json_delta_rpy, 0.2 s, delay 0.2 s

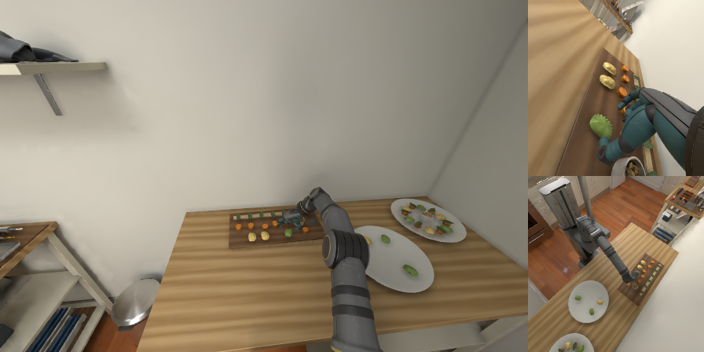R 621 -16 40, -1 0 -100, 36 93 0, 37, tips 13 5 95, 13 74 96, 5 37 62. Base. Camera 30 150 688, 85 -8 -52, -9 -100 0

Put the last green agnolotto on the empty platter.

{"arm": {"position": {"x": 1.1, "y": -0.7, "z": -13.5}, "rotation": {"roll": -0.1, "pitch": -0.5, "yaw": 2.5}, "grip": 0.38, "thumb": {"thumb_x": 0.1, "thumb_y": 5.1, "thumb_z": -4.0}, "index": {"index_x": -0.1, "index_y": -4.9, "index_z": -5.0}}}
